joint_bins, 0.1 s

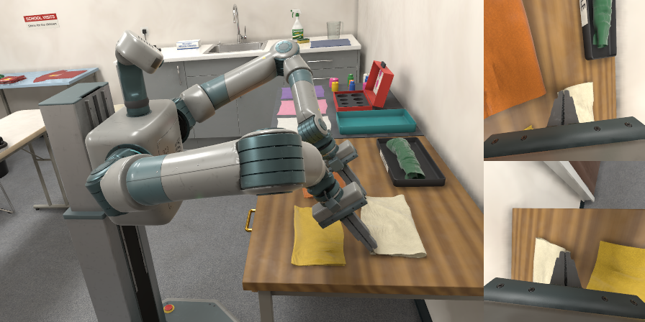R joints 113 27 -124 119 -122 62 13, 657 -122 847, 57 0 -82, -82 0 -57, 2. L joints 114 29 -126 118 58 -61 11, 667 141 849, 57 0 -82, 82 0 57, 2. Torso joints 574. Base. Camera 500 -989 1497, -16 89 -42, 99 13 -9

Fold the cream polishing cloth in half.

128 128 128 128 129 127 127 34 128 128 128 129 128 128 128 18 128 128 128 128
